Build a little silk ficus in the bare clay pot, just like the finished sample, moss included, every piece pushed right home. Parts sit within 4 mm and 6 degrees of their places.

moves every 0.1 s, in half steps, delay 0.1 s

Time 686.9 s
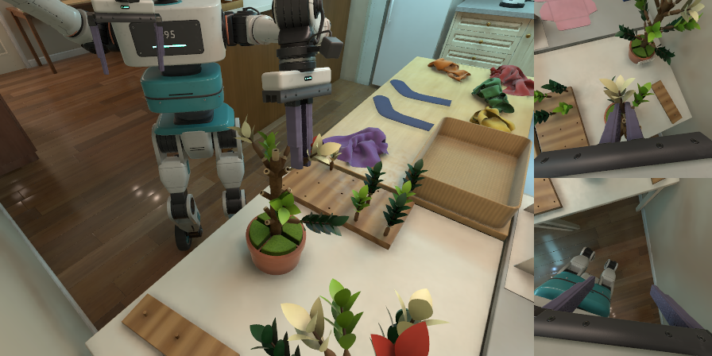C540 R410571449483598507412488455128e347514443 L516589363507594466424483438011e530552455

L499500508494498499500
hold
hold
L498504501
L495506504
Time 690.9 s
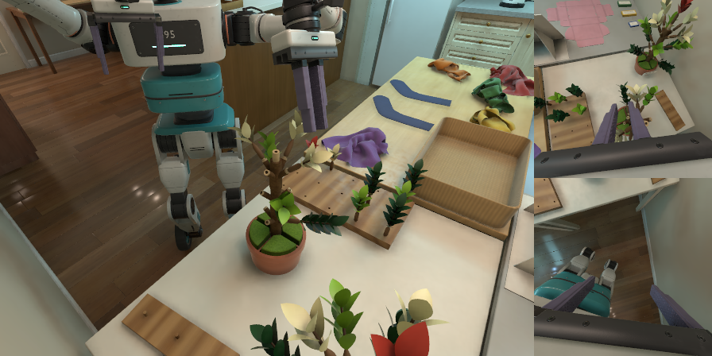C540 R410571449483598507412488455128e347514443 L529578378518587454426481435032e545552470

L589568555499486488500
L579578560500486487500
L566588562500486487500
L555592564502486486500
L545596564502486486500
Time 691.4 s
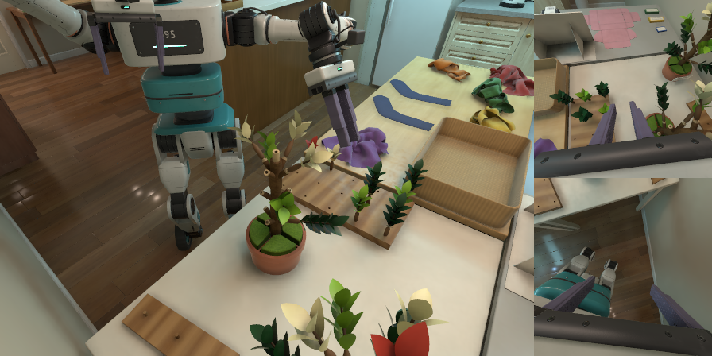C540 R410571449483598507412488455128e347514443 L550600394535583457434489426032e556561490

L536602563502484486500e516516553
L529604561501484484500
L524604557501484482500
L517608555498486481500
L517610551495486481500
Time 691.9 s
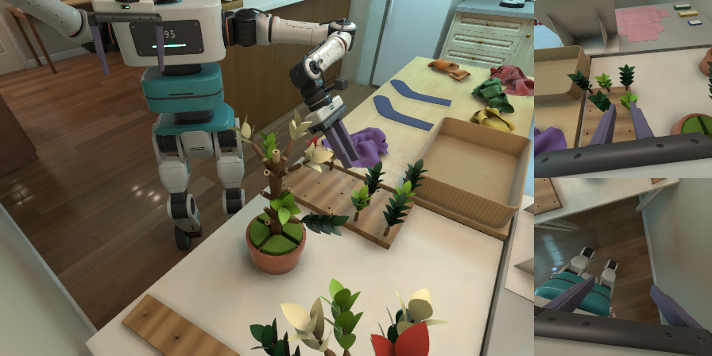C540 R410571449483598507412488455128e347514443 L558628410553576463444499417032e559567500

L519610544494486479500
L520608535491488479500
L530594522488492479500e489534476
L539574508487494480500e489530476
L540546496489494483500e488528479
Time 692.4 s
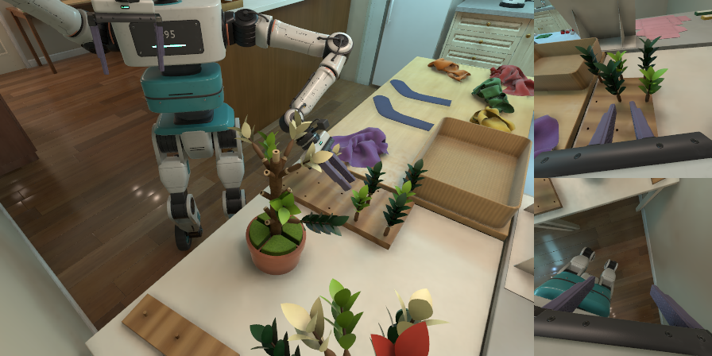C540 R410571449483598507412488455128e347514443 L565655418571560462453501412032e556577495

L535528493492496486500
L525514493495498491500
L513506497498500497500
L506500498499500498500
hold
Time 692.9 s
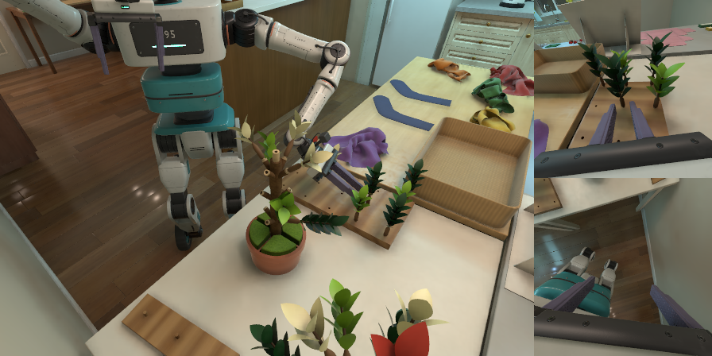C540 R410571449483598507412488455128e347514443 L571659417576553461454500411032e555580493

hold
hold
L509508495
L520518490498500501500
L525522486
L526520488
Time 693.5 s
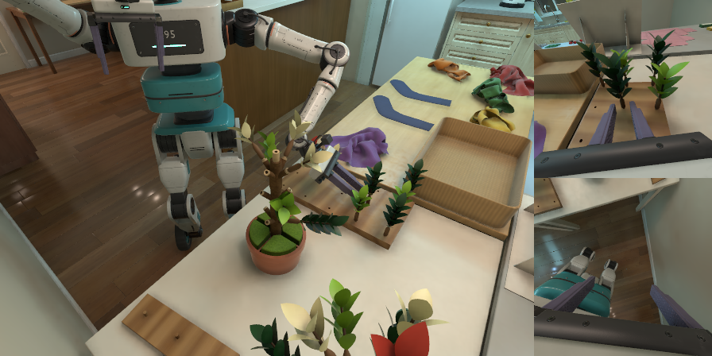C540 R410571449483598507412488455128e347514443 L574662415576553461455500411032e554581492

L523516490501500502500
L518512491
L512508493
L506506498
L502502499
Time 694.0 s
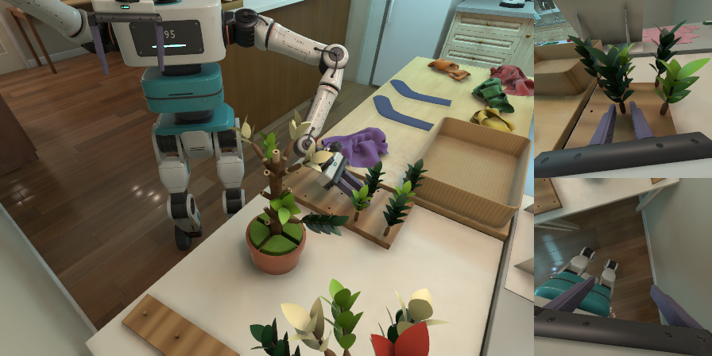C540 R410571449483598507412488455128e347514443 L579665413575553462455500411032e554582492

hold
L500500500500500500468
L500500500
hold
hold
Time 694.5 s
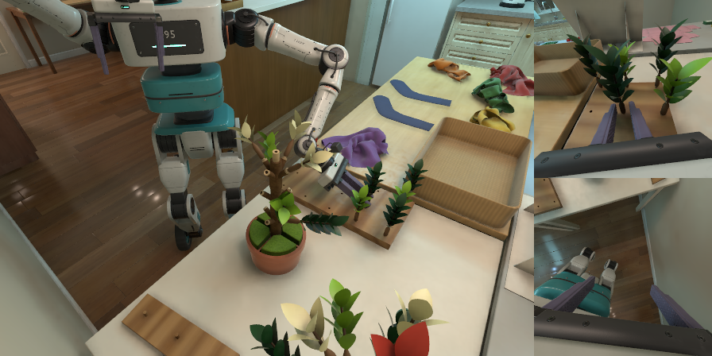C540 R410571449483598507412488455128e347514443 L579665412575553462455500411011e554583492

hold
hold
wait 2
L500490500
L500480500
L500468500
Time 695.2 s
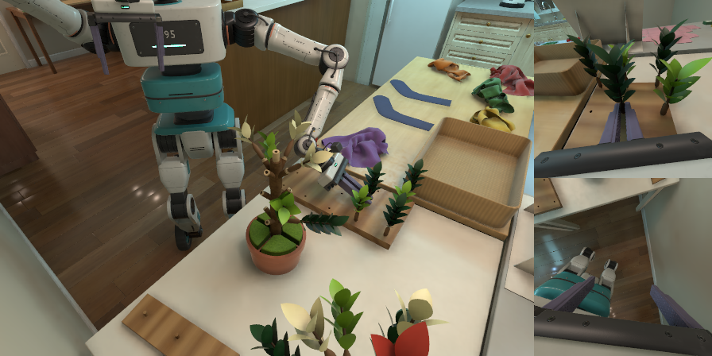C540 R410571449483598507412488455128e347514443 L579664412575553461455500411011e554582492

L494460505503500500500
L462458529512506503500
L425460551524514504500
L394472542528520504500
L376486520528526501500e494500476
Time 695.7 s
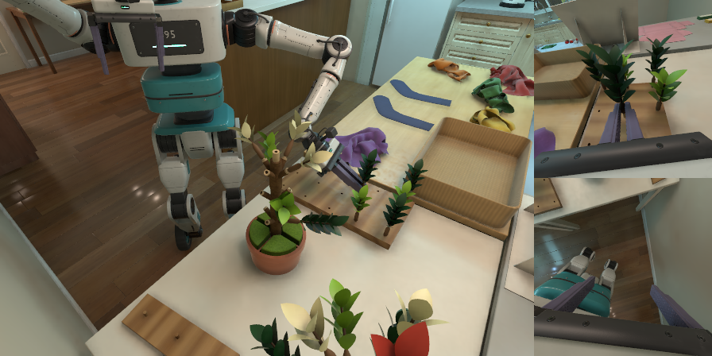C540 R410571449483598507412488455128e347514443 L568654420571560463448509415011e557576498

L369496498526530498500e485512451
L368500486523532497500e476518437
L368500476523532497500e468522426
L371498468523534497500e459522421
L374496461523534497500e451518417
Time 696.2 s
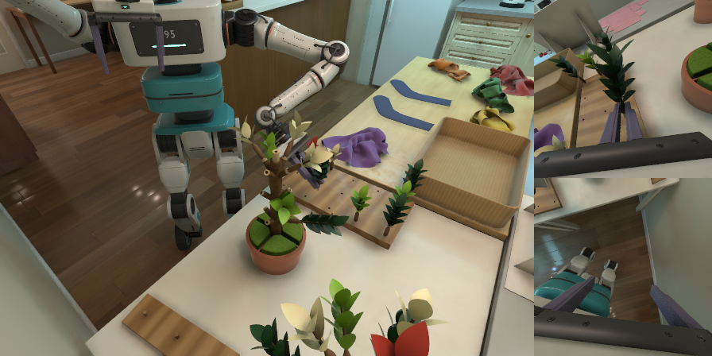C540 R410571449483598507412488455128e347514443 L532652417561568458427527438011e550581481

L376494457524532494500e441514411
L381488448522532493500e430508410
L388480438523530490500e421500412
L401470425520526487500e415492417
L415462414517520486500e410482423
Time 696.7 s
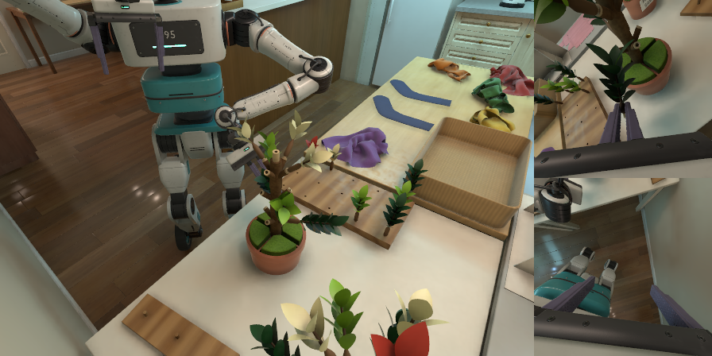C540 R410571449483598507412488455128e347514443 L500649403553573457416544470011e529582457

L433454405515514486500
L452448396513510485500
L472446390512508483500
L491446388511504481500
L511454400511502481500
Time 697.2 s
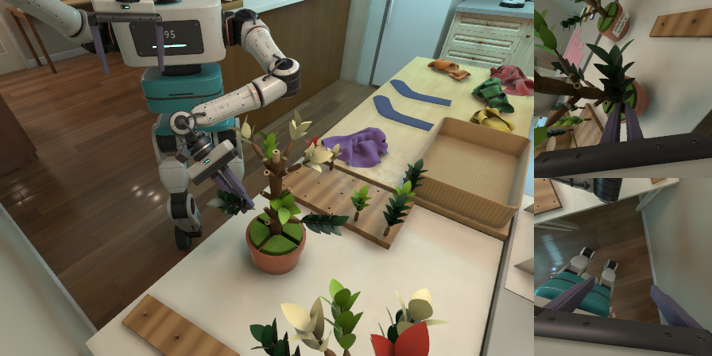C540 R410571449483598507412488455128e347514443 L486635375561570462421560486011e504574442

L526466419512502483500
L531480443510500487500
L530490464507500489500
L524498482504500492500
L515500491
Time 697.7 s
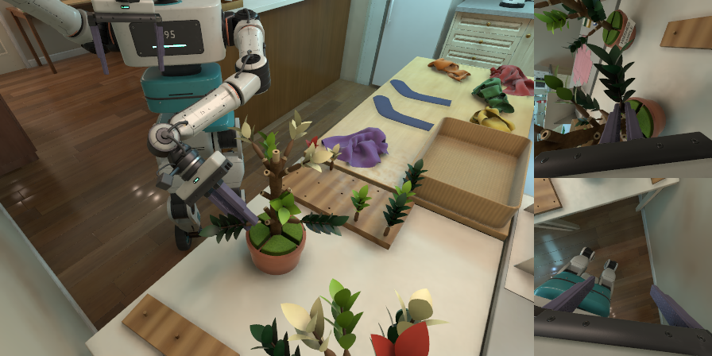C540 R410571449483598507412488455128e347514443 L492629359569566470430571493011e489572439

L508502497500500497500
hold
hold
hold
L502500503498500501500
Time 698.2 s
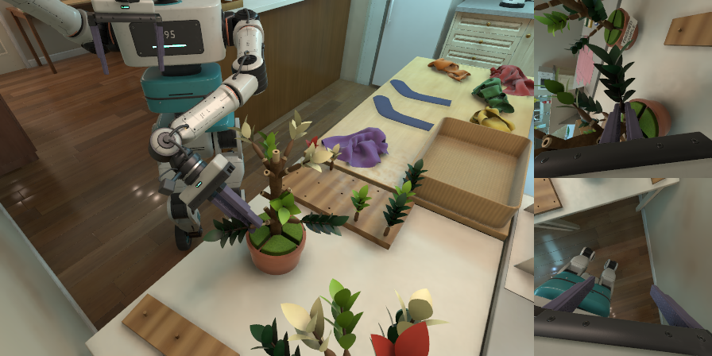C540 R410571449483598507412488455128e347514443 L493629358570565470431572493011e488572439

L504498505497500502500
L506500508497500502500e520490500
L506504508e517492502
L506506508
L506508508
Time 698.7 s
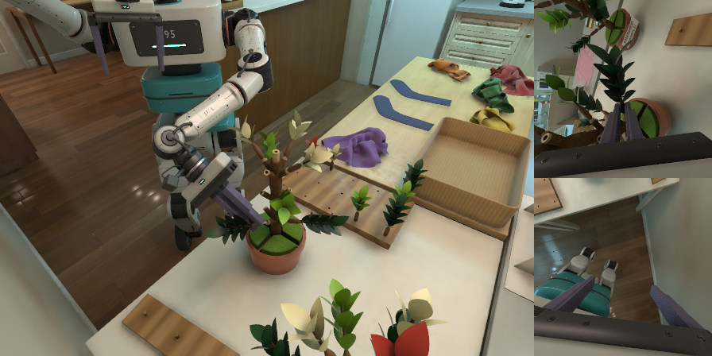C540 R410571449483598507412488455128e347514443 L494629360569565469430571492011e493571439

L506508508
L506506508
L506506508
L506506508
L506506508
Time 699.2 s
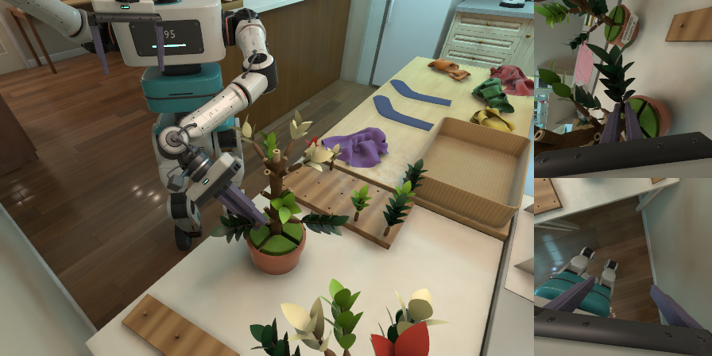C540 R410571449483598507412488455128e347514443 L496631362569565469430571492011e496572439

L506506508
L506506508
L505506506
L504506505
L502504503
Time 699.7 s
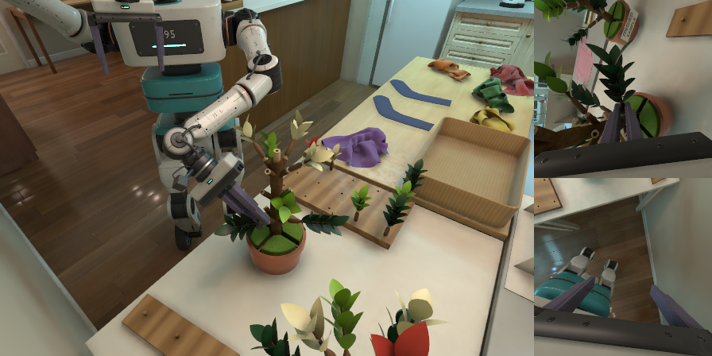C540 R410571449483598507412488455128e347514443 L497633364569565469430571492011e499573440

hold
L502504503501498502500
hold
L500500500500500500500
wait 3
L501500502500500500514
hold
hold
